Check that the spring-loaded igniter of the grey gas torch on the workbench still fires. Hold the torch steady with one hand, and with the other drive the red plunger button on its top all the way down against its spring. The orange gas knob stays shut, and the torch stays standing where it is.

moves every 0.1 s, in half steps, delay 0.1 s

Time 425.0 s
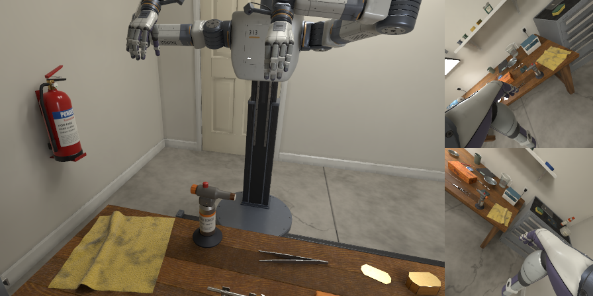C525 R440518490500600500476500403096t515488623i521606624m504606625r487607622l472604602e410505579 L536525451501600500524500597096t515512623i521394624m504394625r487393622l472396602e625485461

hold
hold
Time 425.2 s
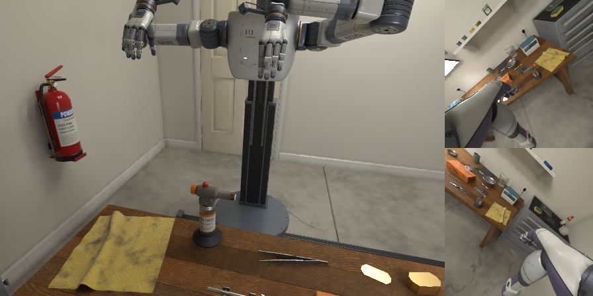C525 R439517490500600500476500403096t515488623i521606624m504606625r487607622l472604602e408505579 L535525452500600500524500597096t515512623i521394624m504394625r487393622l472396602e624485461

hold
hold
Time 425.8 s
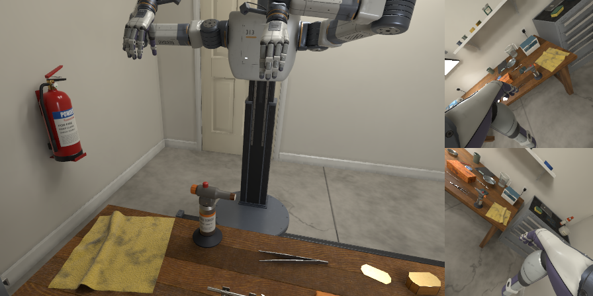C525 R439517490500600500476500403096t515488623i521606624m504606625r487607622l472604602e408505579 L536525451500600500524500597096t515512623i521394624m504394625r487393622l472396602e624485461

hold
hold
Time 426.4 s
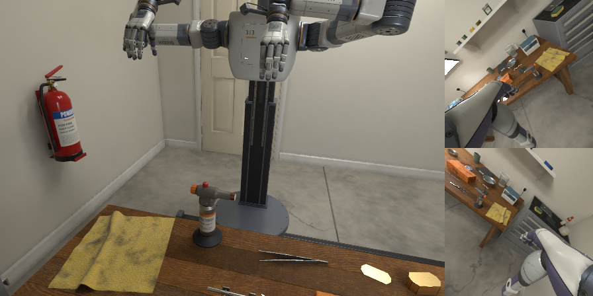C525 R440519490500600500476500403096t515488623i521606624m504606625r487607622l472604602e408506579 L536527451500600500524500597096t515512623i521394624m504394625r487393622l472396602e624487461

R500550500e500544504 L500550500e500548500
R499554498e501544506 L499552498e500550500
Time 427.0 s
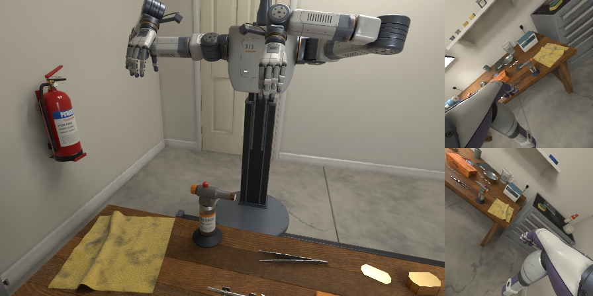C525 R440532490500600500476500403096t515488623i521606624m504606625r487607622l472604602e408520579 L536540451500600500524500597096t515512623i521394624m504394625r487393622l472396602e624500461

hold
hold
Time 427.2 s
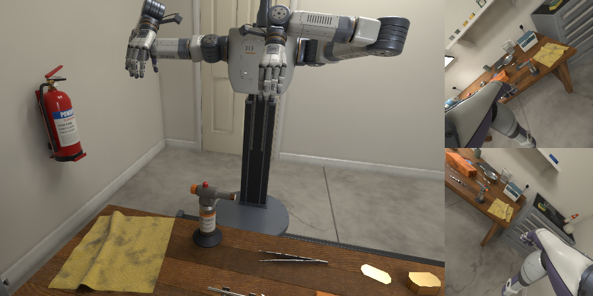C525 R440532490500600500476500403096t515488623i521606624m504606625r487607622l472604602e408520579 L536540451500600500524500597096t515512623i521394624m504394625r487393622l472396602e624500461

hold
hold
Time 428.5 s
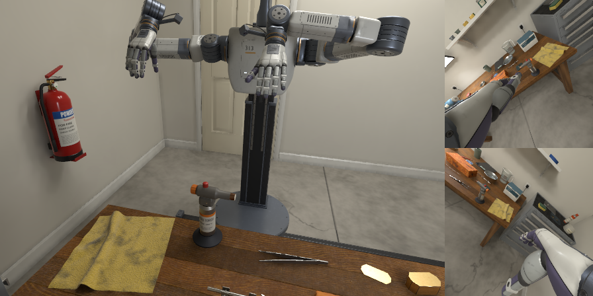C525 R440532490500600500476500403096t515488623i521606624m504606625r487607622l472604602e408520579 L536540451500600500524500597017t557403581i522375614m504366617r483368609l461382591e624500461

Lt475542506i496574511m502591461r507593472l515576491
Lt470541495i499547500r506568451l514565462
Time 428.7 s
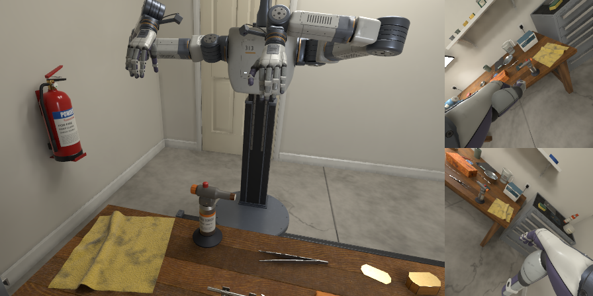C525 R440532490500600500476500403096t515488623i521606624m504606625r487607622l472604602e408520579 L536540451500600500524500597000t545426588i516428629m504441608r487436612l463433605e624500461

Lt478529495i501520497r503524457l515529456
Lt488514496i500505499m501502492l505503477
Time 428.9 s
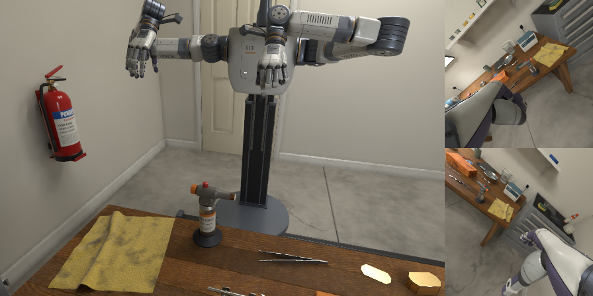C525 R440532490500600500476500403096t515488623i521606624m504606625r487607622l472604602e408520579 L536540451500600500524500597000t527450584i516446626m506456580r490461573l478461568e624500461

Lt496505498r500500494l500500492
R502504495499500498500t500508501i500493501m500492500r500492500l500494503 L498500496t498502499i500503499m500500496r500500496l500500497
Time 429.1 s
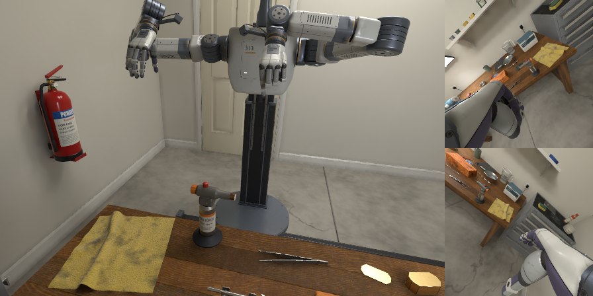C525 R440532490500600500476500403096t515488623i521606624m504606625r487607622l472604602e408520579 L536540451500600500524500597000t523454582i517447626m506457578r490460569l477461562e624500461

R510512476497502495500t500512501i500488501m500488500r500488500l500491505 L491500484498502501500t498502498i500503499
R519526456494506492500t500513501i500487501m500488500r500488500 L483502468i500504499
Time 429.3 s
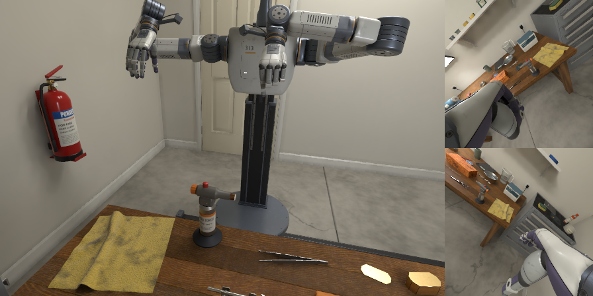C525 R440533488502600499475499403089t515495624i521598626m504599625r488599622l472599605e408521577 L535540450500600499525501597000t522455582i517450625m506456575r490460566l478461560e624501461

R528538433491508487500t500505500i500496500m500495500r500495500l501494503 L476506451499504503500m500500499
R533546419489510483500t500502500r500496500 L472506443497506504500
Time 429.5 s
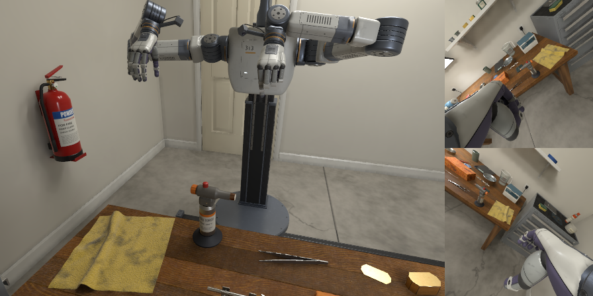C525 R443537481506600496473497404077t515501624i521593626m504594625r488594622l472595607e408526571 L533540446499600499526501597000t521456581i517451625m506457574r490460566l478461560e623502460

R537550412486512483500t500512500i500495500m500497500r500498500 L470506439496506505500
R540550413485512481500t500503500i500499500m500499500 L468506440495506503500
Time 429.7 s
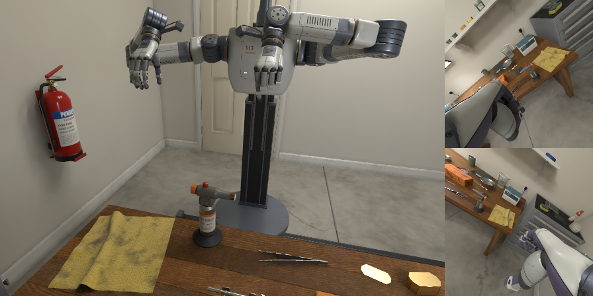C525 R447542472512599491468495405075t515503624i521593626m504594625r488592622l473593608e409532563 L530541439498600498528502596000t521456581i517453624m506456574r490460566l478461560e621503460

R539550416485512481500t500512500i500494500m500496500 L468506440495506503500
R538550414485512481500t500495500i500501500m500499500 L468506440496508505500
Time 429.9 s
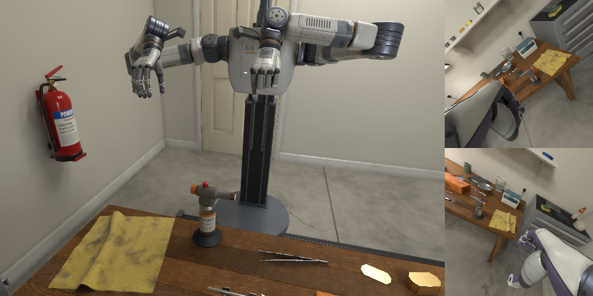C525 R452547463518597486464493407069t515507625i521590626m504592625r488592622l473593608e411538557 L526542433497600497530504595000t521456581i517453624m506456574r490460566l478461560e619504459

R538550414483514482500 L470506439496508505500i500499500
R538550414482514480500 L470506439496506505500
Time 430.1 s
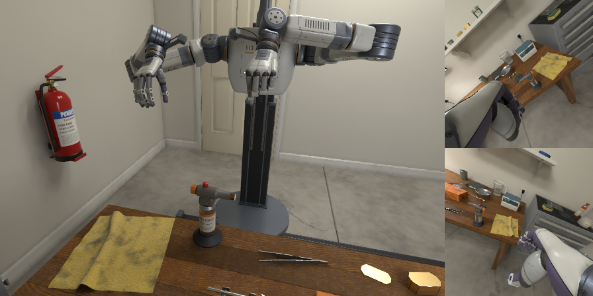C525 R455552454524595479459491409070t515506625i521590626m504591625r488592622l473593608e414544551 L523542427496600496533506594000t521456581i517453624m506456574r490460566l478461560e616505458

R539550416483514477500 L468508440496506505500
R537552417483514477500 L469508442496508505500i500498501
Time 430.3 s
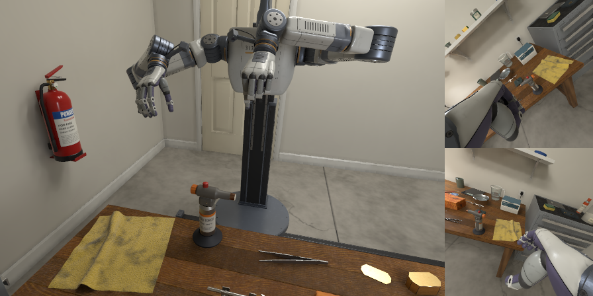C525 R460557445530591473454489412073t515503625i521591626m504591625r488592622l473593608e417550546 L520543420494600495535507593000t521456580i518454624m506456574r490460566l478461560e614506458

R537552417481516476500 L469508442494508506500i500498501
R539554416481516476500 L470510439494508506500
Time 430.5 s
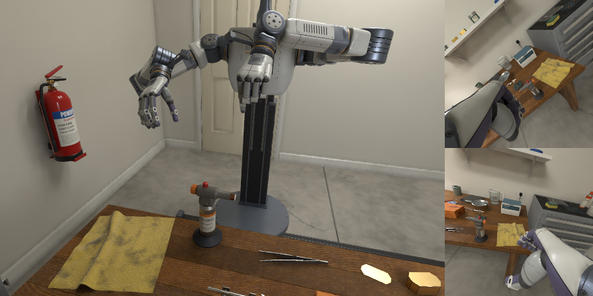C525 R464562436536587465449488415073t515503625i521591626m504591625r488592622l473593608e422556541 L516544414492599493537509592000t521456580i518453624m506456574r490460566l478461560e611508457

R539554416480516475500e553560463 L470512439494508506500
R537552417480516475500e556558465 L470512439494508506500
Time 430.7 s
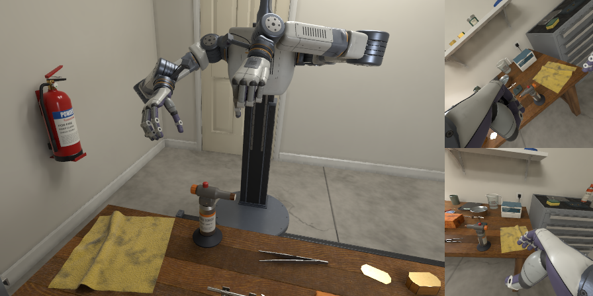C525 R468568427541581458443487419073t515503625i521591626m504591625r488592622l473593608e427563537 L513545408491599492540511591000t521456580i518452625m506456574r490460566l478461560e608509457

R537552421479518473500e565560469 L471512441494510506500
R536550424479518473500 L471514441494510506500
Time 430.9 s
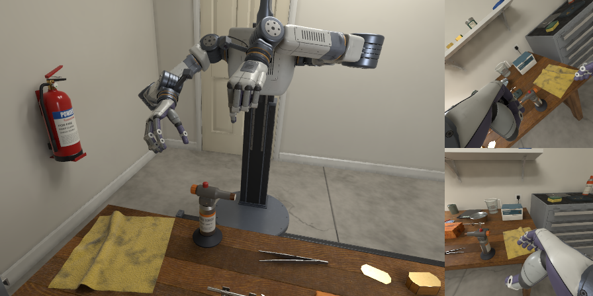C525 R472573418546573450437487423073t515503625i521591626m504591625r488592622l473593608e434569534 L510546402489599490543514589000t521456580i518452625m506456574r490460566l478461560e604511456

R533546430479518473500 L472514443492510506500
R530546434479518473500 L470518444492512506500
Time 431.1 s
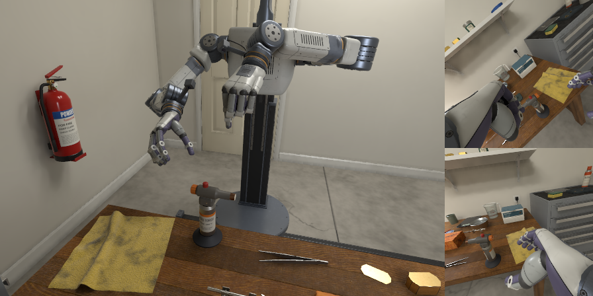C525 R476577410549565442431488428073t515503625i521591626m504591625r488592622l473593608e442574531 L506548395486598489546517587000t521456580i518452625m506456574r490460566l478461560e600513456

R529544439479518473500 L470522444492512506500
R527540445480518472500 L472524444491514509500
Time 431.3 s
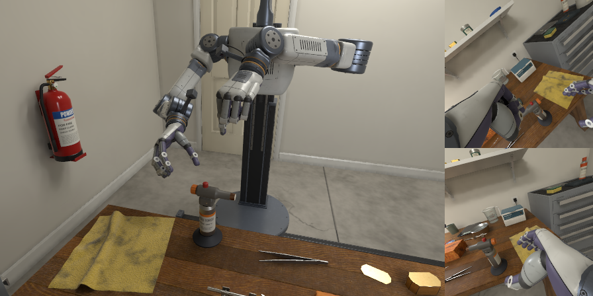C525 R479582403552555434426490433073t515503625i521591626m504591625r488592622l473593608e450580529 L503550389484598487550520585000t521456580i518452625m506456574r490460566l478461560e596515456

R525538450480520472500 L475530450490516510500
R524534455479520473500 L478532455490518510500
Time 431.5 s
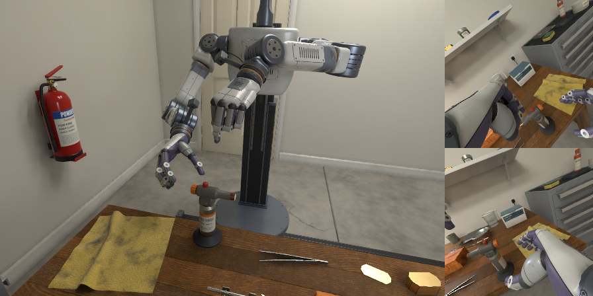C525 R482585398552545428421493439073t515503625i521591626m504591625r488592622l473593608e459584527 L500553384480597485554524581000t521456580i518452625m506456574r490460566l478461560e593518457

R522530461481516476500 L485534467489516508500
R516526471484514479500 L491530480490514507500
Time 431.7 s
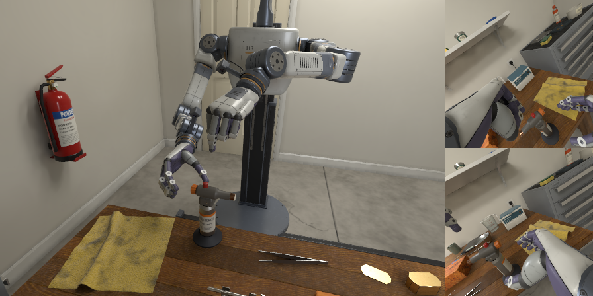C525 R485588393552535422417496444073t515503625i521591626m504591625r488592622l473593608e469588526 L498556380476596483558528577000t521456580i518452625m506456574r490460566l478461560e590521457

R510518481489510483500 L495524491492510506500
R508512489492508489500 L499516498496508505500
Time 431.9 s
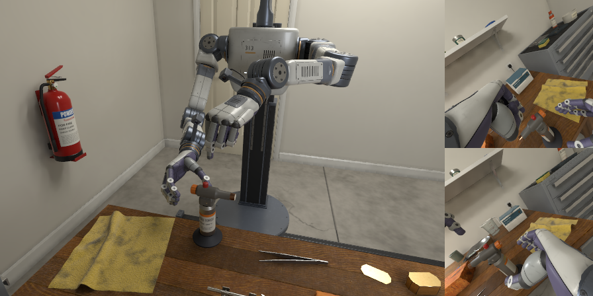C525 R486590391551529419415499447073t515503625i521591626m504591625r488592622l473593608e476589525 L498559379473594481560532573000t521456580i518452625m506456574r490460566l478461560e590524457

R503504494 L500506500
hold
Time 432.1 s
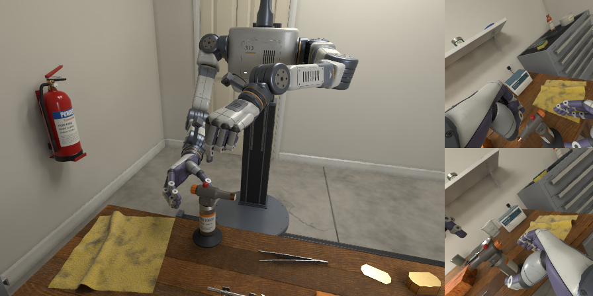C525 R487590390550526417414500448073t515503625i521591626m504591625r488592622l473593608e479590524 L498560379472594481561533572000t521456580i518452625m506456574r490460566l478461560e591525457

hold
R506504486t500501500i500499500m500498500r500498500l500498501
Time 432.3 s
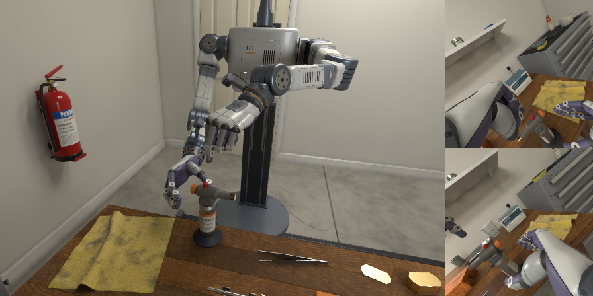C525 R487590390550526417414500449073t515503625i521591626m504591625r488592622l473593608e480590524 L498560379472594481561533572000t521456580i518452625m506456574r490460566l478461560e590525457

R516508471t500504500i500496500m500495500r500495500l500496501 L499502498
R524512460l500496501e528480463 L498506496
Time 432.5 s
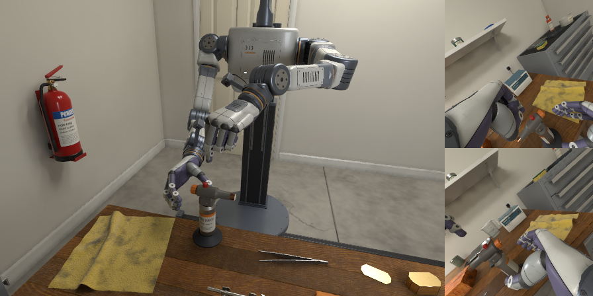C525 R488591387550526417414500448071t515504625i521590626m504589625r488590622l473591609e482588522 L497560379472594481561533572000t521456580i518452625m506456574r490460566l478461560e590525457

R525516457t500504500i500496500m500495500r500495500l500494501e524476460 L497508495
R524514460t500504500i500496500m500495500r500495500l500494500e521472459 L495506498
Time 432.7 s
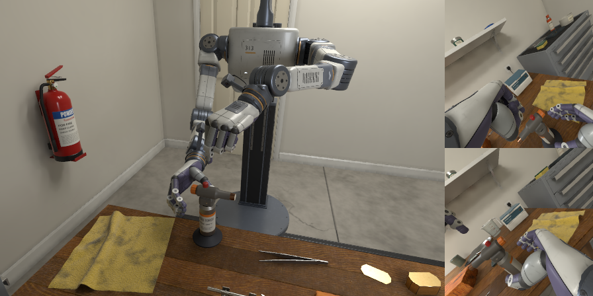C525 R491593383550526417414500448065t515506625i521587626m504586625r488587622l473588609e484586518 L497561378472594481561533572000t521456580i518452625m506456574r490460566l478461560e589525457

R522510465t500504500i500496500m500495500r500495500l500495500e520472465 L495506498
R517506473t500504500i500496500m500495500r500495500l500496500e514478472 L496508497
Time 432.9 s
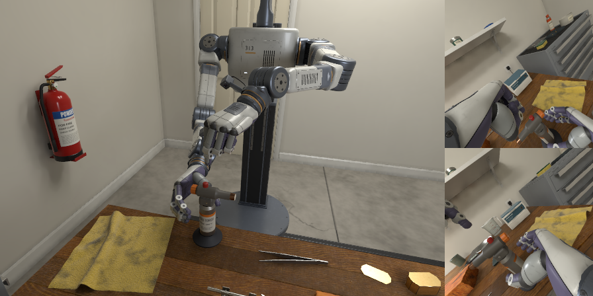C525 R493594379550526417414500448060t515509625i521584626m504583625r488584622l473583609e486583514 L497561378472594481561533572000t521456580i518452625m506456574r490460566l478461560e589526458

R512506480t500504500i500496500m500495500r500495500l500495500e509484479 L498508496
R507504487t500504500i500495500m500495500r500495500l500495500e504490486 L498508496
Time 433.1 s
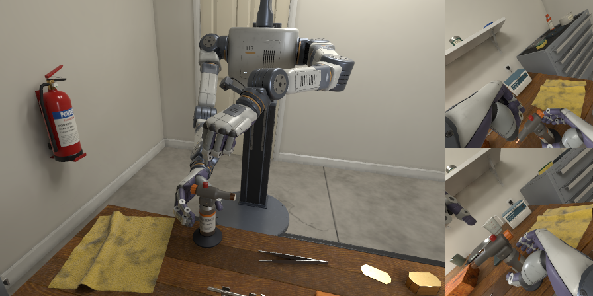C525 R494595377550526417414500448055t515511625i521582626m504580625r488581622l473581609e488581511 L497562378472594481561533572000t521456580i518452625m506456574r490460566l478461560e588526458

Rt500504500i500495500m500495500r500495500l500496500e501494493 L496508497
Rt500504500i500495500m500495500r500495500l500495500 L497510499
